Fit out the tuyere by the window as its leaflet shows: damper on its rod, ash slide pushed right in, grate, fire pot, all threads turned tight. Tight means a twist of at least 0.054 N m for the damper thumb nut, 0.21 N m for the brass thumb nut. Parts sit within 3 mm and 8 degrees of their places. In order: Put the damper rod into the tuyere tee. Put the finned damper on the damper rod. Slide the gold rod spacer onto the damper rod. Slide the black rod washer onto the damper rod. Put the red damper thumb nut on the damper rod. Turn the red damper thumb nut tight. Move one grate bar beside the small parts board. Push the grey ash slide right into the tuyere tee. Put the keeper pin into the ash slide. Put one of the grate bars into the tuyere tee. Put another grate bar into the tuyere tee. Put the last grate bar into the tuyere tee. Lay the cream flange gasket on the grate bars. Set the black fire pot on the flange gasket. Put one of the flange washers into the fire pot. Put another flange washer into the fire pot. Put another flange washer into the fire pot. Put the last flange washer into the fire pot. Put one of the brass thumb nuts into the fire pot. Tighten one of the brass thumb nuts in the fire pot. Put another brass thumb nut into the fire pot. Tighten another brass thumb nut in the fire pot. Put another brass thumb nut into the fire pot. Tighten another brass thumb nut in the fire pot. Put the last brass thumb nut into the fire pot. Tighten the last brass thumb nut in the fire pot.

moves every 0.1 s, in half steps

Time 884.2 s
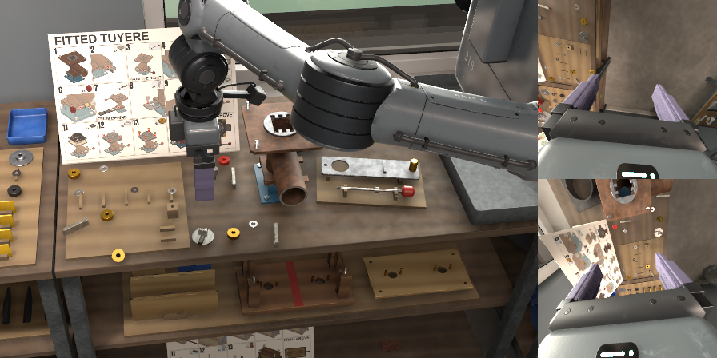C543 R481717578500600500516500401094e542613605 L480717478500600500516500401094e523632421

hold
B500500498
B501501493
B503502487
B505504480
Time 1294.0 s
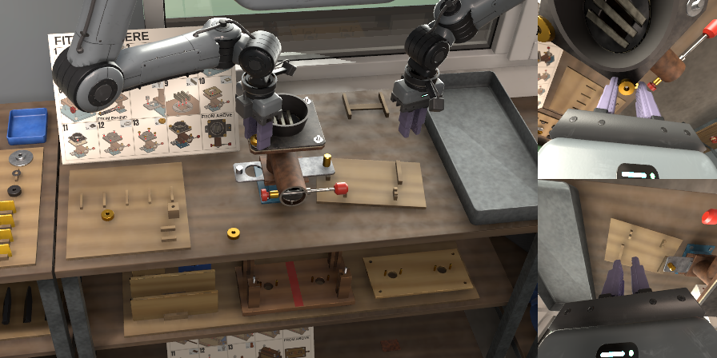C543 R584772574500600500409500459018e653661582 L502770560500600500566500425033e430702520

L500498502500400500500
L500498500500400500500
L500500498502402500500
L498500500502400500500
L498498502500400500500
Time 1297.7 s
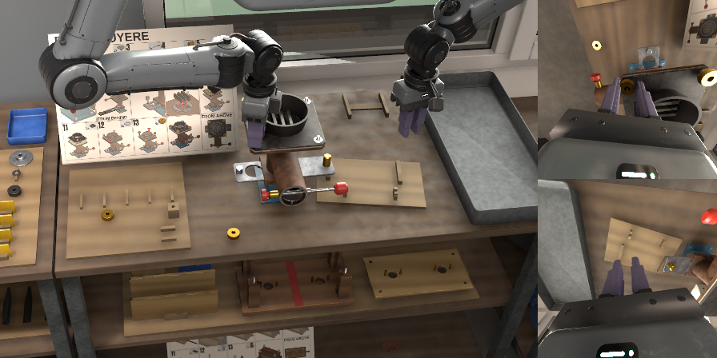C543 R584772574500600500409500460018e654661582 L502770561499600500516500599027e424699518

L502500498500600500500
L502500498500600500500
L502500498500602500500
L502500498500602500500
L502500496500600500500
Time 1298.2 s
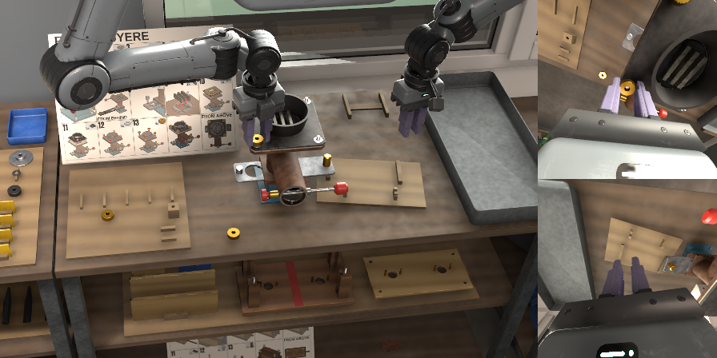C543 R584772574500600500409500460018e654661582 L502770561499600501595500532027e425699519

L502500496498600500500
L500500496498602500500e510502499
L500500496500600500500
L500500496500600500500
L500500496500600500500
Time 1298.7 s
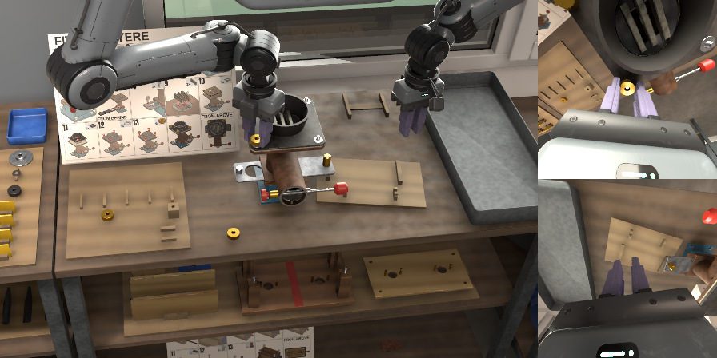C543 R584772574500600500409500459018e653661582 L502770561500600501585500448027e428701520

L498500498500600500500
L498500498500602502500e520510505
L498500498500598502510
L498500498500578500506
L498500498500556500500
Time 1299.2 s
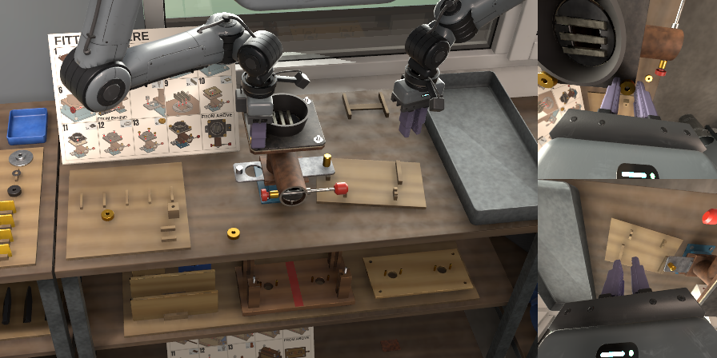C543 R585772574500600500409500460018e654661582 L503770561501600500502500400027e432703523

L498500500500530502500
hold
L500500500500500500500
hold
hold
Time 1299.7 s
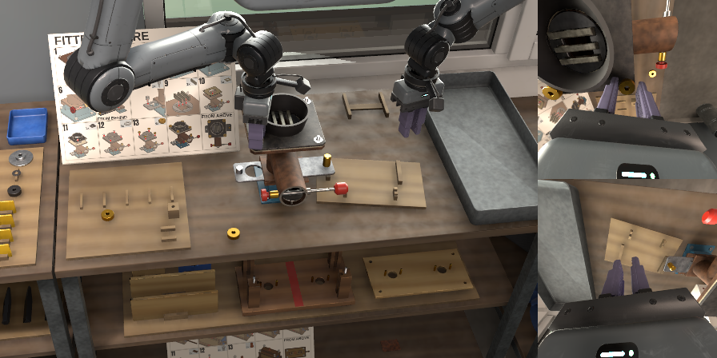C543 R584772574500600500409500459018e653661582 L502770560500600500488500401033e434704523

hold
L500500500500478500500
L500500500500452500500
L500500500500428500500
L500500500500408500500
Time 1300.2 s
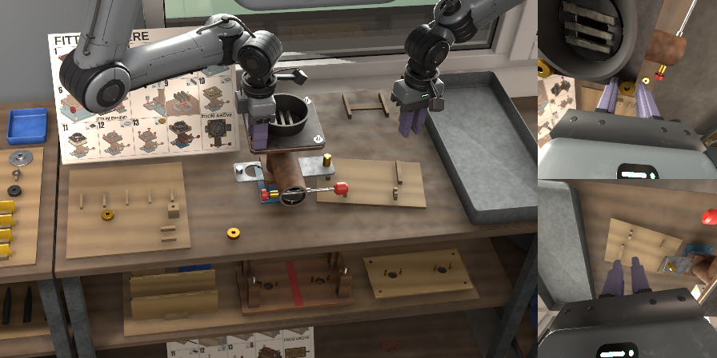C543 R584772574500600500409500459018e654661582 L502770561500600500531500405033e432703522

L500500500500400500500
L500498500502400500500
L500498500502400500500
L498500502500400500500
L500500500500400498500
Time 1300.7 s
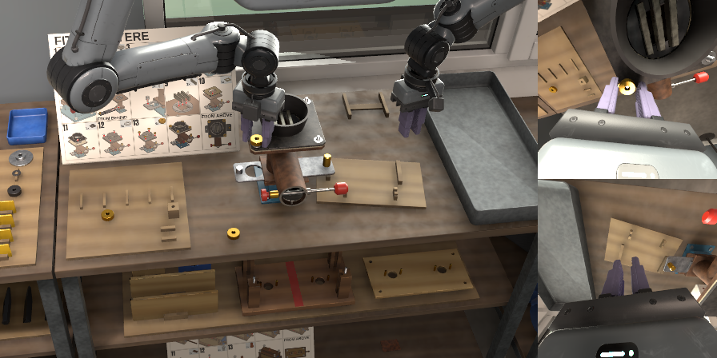C543 R584772574500600500409500460018e654661582 L502770561500600500593500463033e428701518

L500500500502398500500
L498498502500400500500
L500498500500400500500
L502500496500400500500
L500500502502400500500
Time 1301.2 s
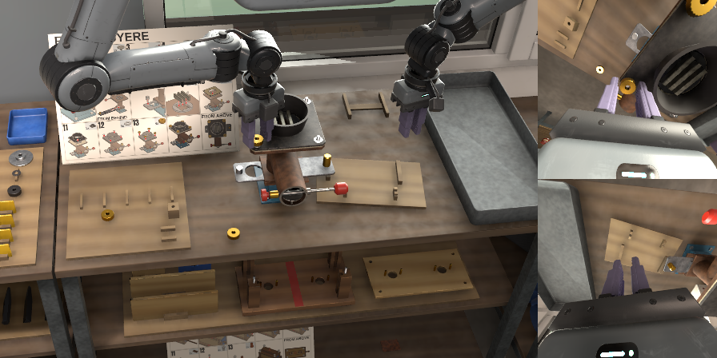C543 R584772574500600500409500459018e654661582 L502770560500600500576500565033e425699518

L500500502500400500500
L500500500500398500500
L500500498500400500500
L498500500500400500500
L500500500500400500500
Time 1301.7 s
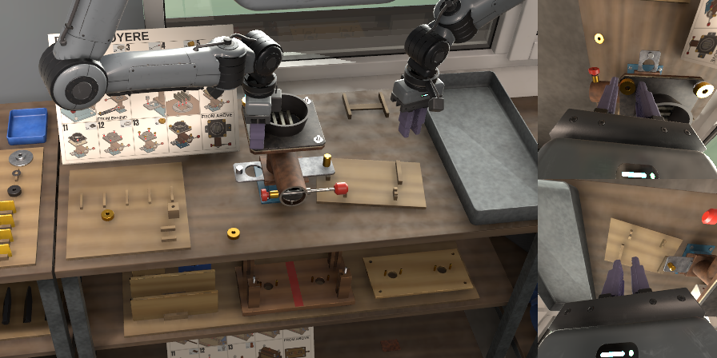C543 R584772574500600500409500459018e654661582 L502770560500600500488500599033e424699518

L502500500500400500500
L500500502500400500500
L500500500500400500500e513508515
L500500500500400500500
L502500500500398500500
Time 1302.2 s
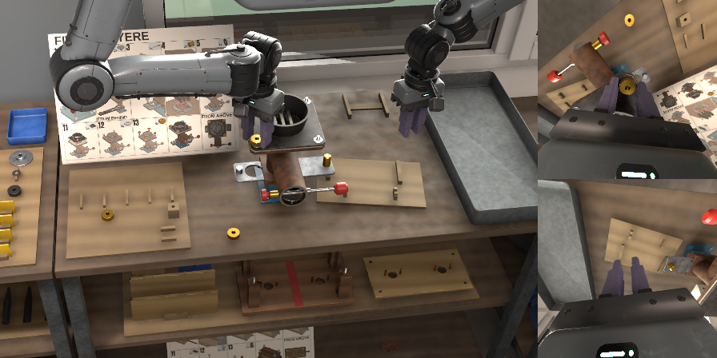C543 R584772574500600500409500459018e653661582 L502770561501600500411501545033e427700520

L500500500500400502500
L500500502500404502467
L500500500500422500500
L500500498500444500500
L500500500500470500500
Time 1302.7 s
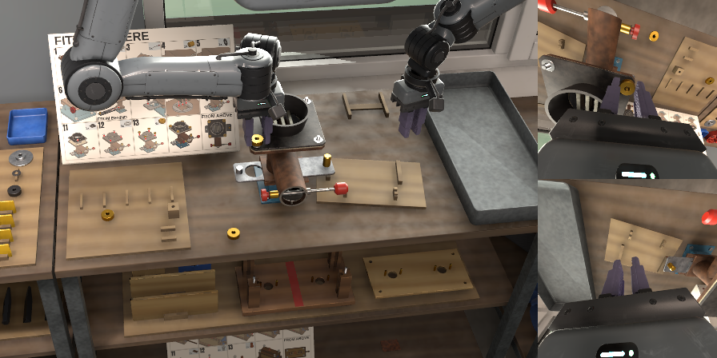C543 R584772574500600500409500460018e653661582 L502770560500600500403500474027e431702522

hold
L500500502500500500500
hold
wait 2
L500500502500522500500
L500500502500546500500
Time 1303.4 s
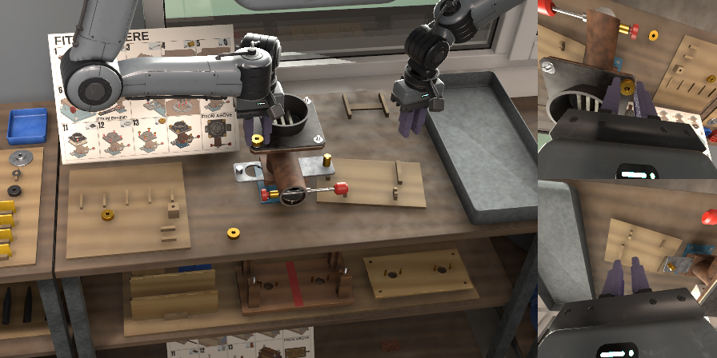C543 R584772574500600500409500459018e653661582 L502770560500600500401500484026e431702522

L500500502500572500500
L500500502500592500500
L500500502500600500500
L502500502502602500500
L502500502502602500500
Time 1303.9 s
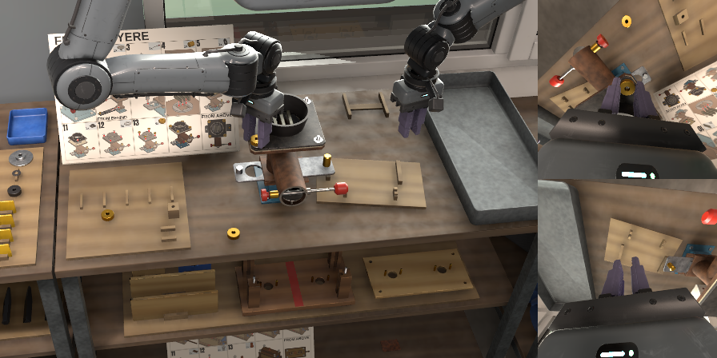C543 R584772574500600500409500459018e653661582 L502770560500600500425500567026e426700520

L502500502500600500500
L502500502500600500500
L504500500502602500500
L504500500502600500500
L504500500500600498500
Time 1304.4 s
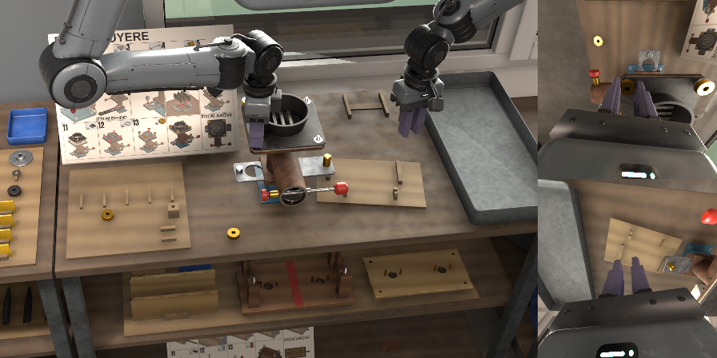C543 R584772574500600500409500460018e653661582 L502770561499600500512500599026e424699519

L504500498500600498500
L504500498500600500500
L504500498500602500500
L504500498500602500500
L502500496500600500500
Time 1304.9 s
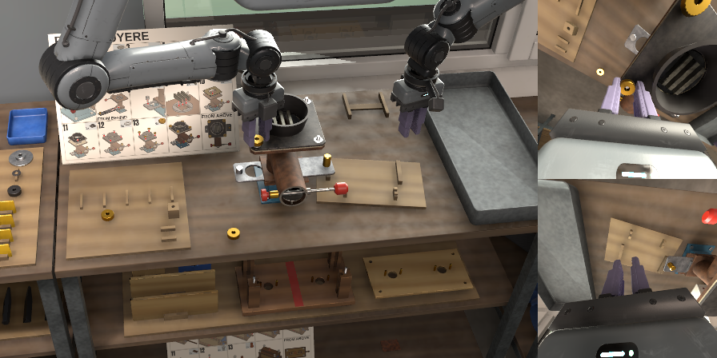C543 R584772574500600500409500460018e654661582 L502770561499600501589500546026e424699519

L502500496500600500500
L502500496498600500500
L502500496498600500500
L500500496500600500500e506502502
L500500496500600500500
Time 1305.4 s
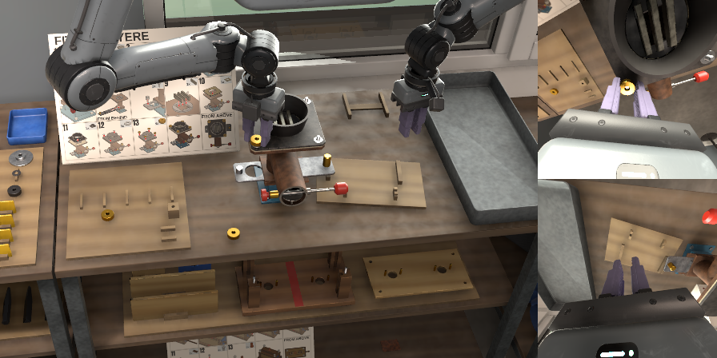C543 R584772574500600500409500459018e654661582 L502770561500600501588500453027e427700519

L500500496500600500500
L500500498500598500500
L502500500500582500500
L502500500500558502500
L500500500500530502500
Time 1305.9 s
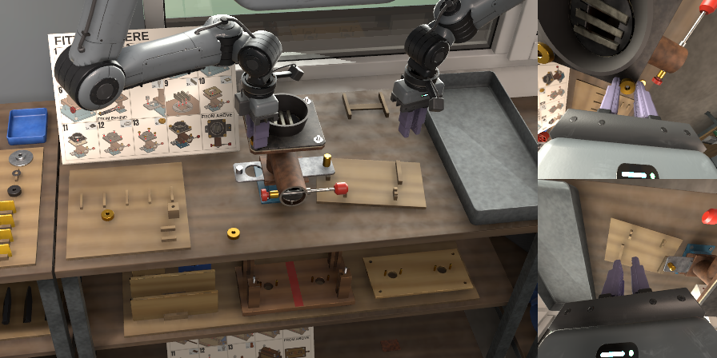C543 R584772574500600500409500459018e653661582 L502770561500600501535501407027e430702522

L500502500498512500500
hold
hold
L500502498500518500500
L500502500500532500500
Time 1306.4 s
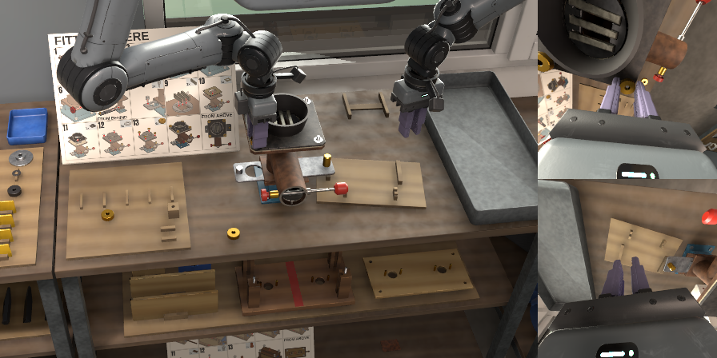C543 R584772574500600500409500460018e653661582 L502770561500600500525500403027e431703522

L500500500500524500500
hold
hold
L500500500500500500510
L500500500500500500506
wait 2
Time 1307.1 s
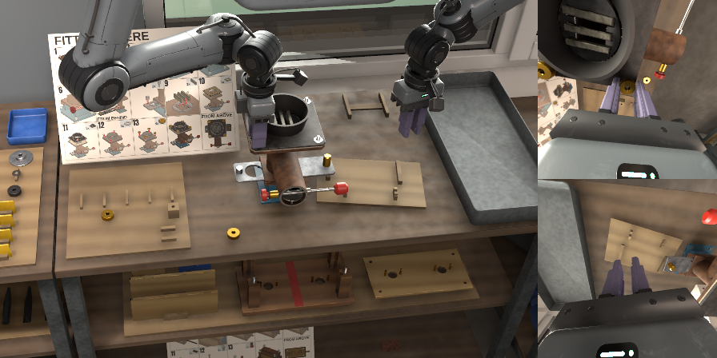C543 R584772574500600500409500459018e654661582 L502770561500600500519500402029e432703523

hold
hold
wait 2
L500500500500480500500
L500500500500456500500
L500500498500432500500
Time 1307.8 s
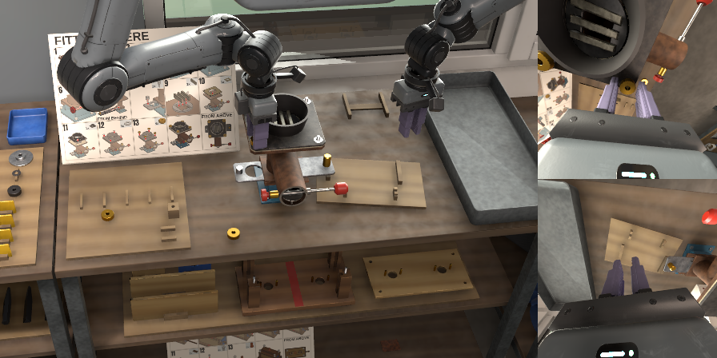C543 R584772574500600500409500460018e654661582 L502770561500600500535500406033e431702522

L500500498500416500467
L500500500500424500500
L500500502500446500500
L500500502500472498500
hold
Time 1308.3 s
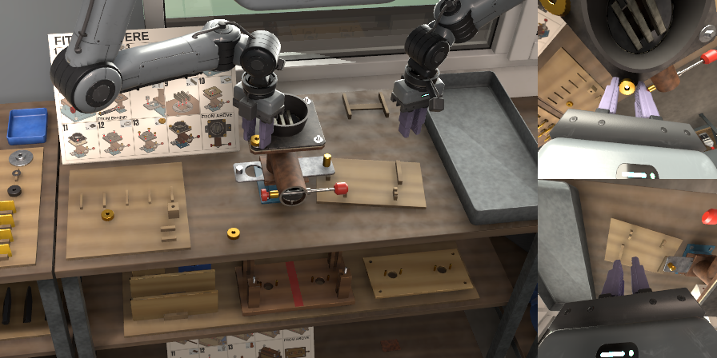C543 R584772574500600500409500460018e654661582 L502770561500600500581500441027e429701519

hold
hold
hold
hold
L500500498500528502500
L500500498500556502500
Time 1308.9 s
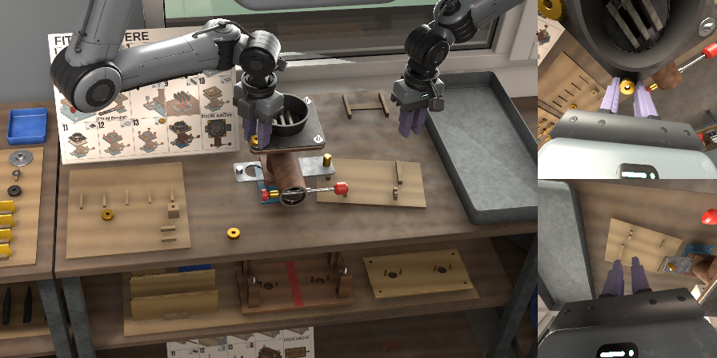C543 R584772574500600500409500459018e654661582 L502770560500600500572500431028e429701520

L502498500500568500500e504502506
L502498500500564498500
L502500500500538498500
L502500500500512500500
hold
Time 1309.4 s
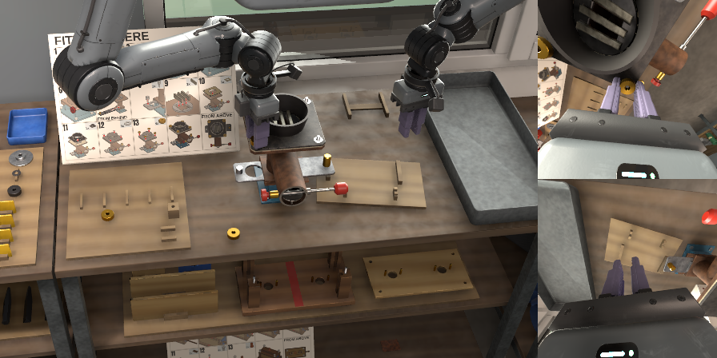C543 R584772574500600500409500459018e653661582 L502770561500600500543500410027e430702521

hold
L500500500500516500500
L500500500500528500500
L500500500500522500500
hold
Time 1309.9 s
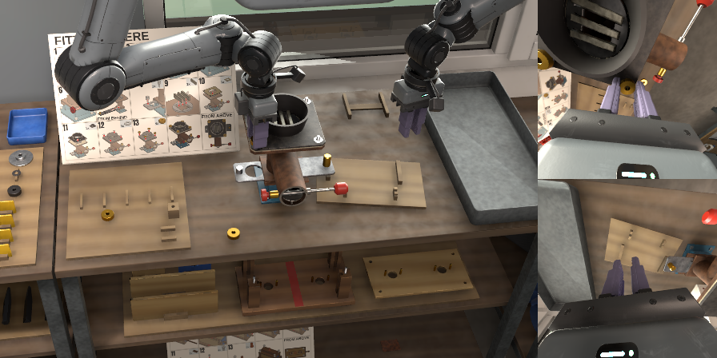C543 R584772574500600500409500459018e653661582 L502770561500600500531500405027e430702522

hold
L500500500500516500500
L500500500500526500500
L500500500500520500500
hold
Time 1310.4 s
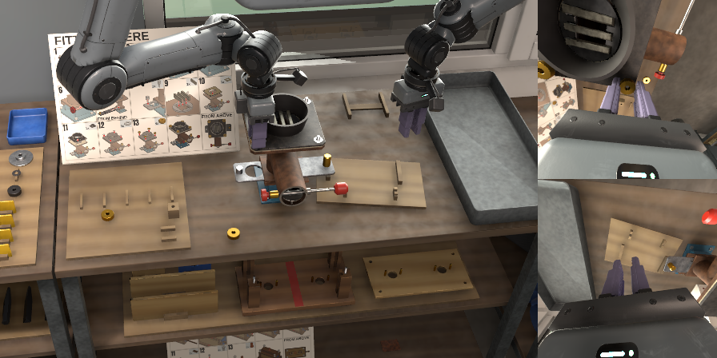C543 R584772574500600500409500460018e653661582 L502770561500600500519500402027e431702523

hold
L500500500500500500510
L500500500500500500506
hold
hold
hold
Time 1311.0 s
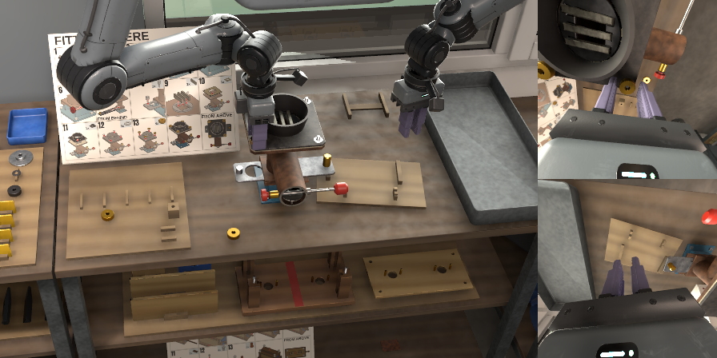C543 R584772574500600500409500459018e653661582 L502770561500600500519500402035e431702523

hold
hold
hold
L500484500
L496472500500498500500
L479484491500490500500
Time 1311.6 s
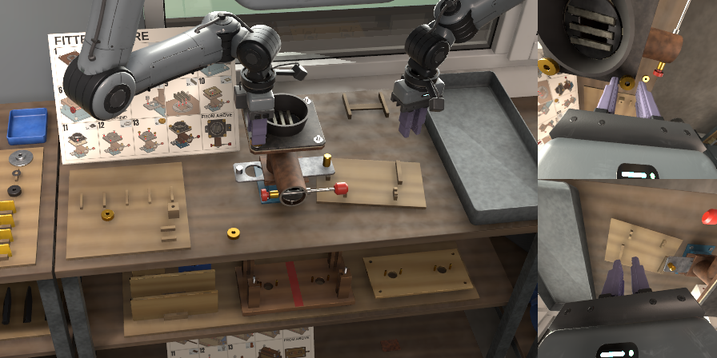C543 R585772573500600500409500459018e653661582 L502766560501600500521500402033e435702516

L456500491500480500500
L442510492500476500500
L441520486500474500504
L433526486500470500500e388452553
L423532485500464500506e395440541
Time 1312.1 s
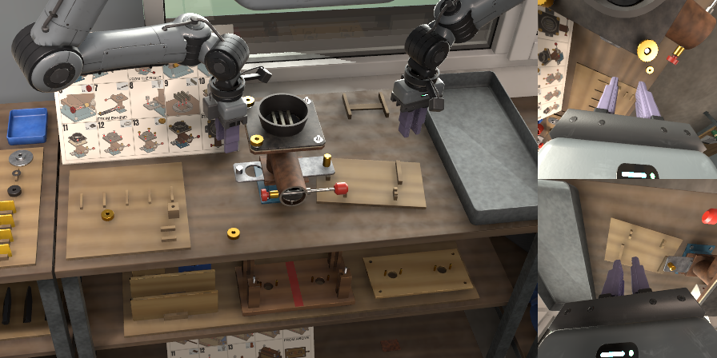C543 R584772574500600500409500459018e654661582 L485771557500600500545500411039e413694523

L419536481500462500500e408434526
L419536483500464500500e427436507
L421536483500464498500
L421536483500464498503
L421534483500464500500
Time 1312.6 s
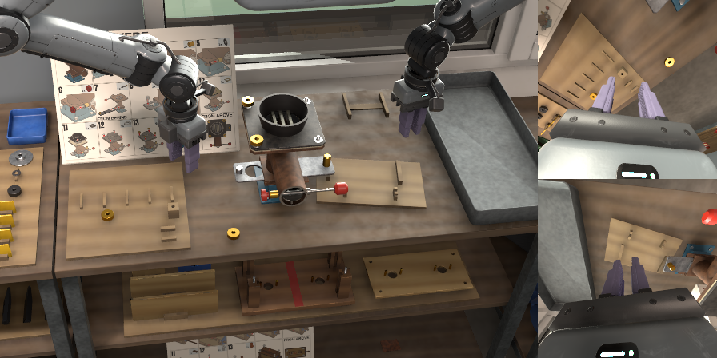C543 R584772574500600500409500459018e654661582 L464780553500600500571500430042e395677525

L419536483500464500500
L421536485500464500500
L421536483500464500500
L421536483500464500500
L421538483500464500503
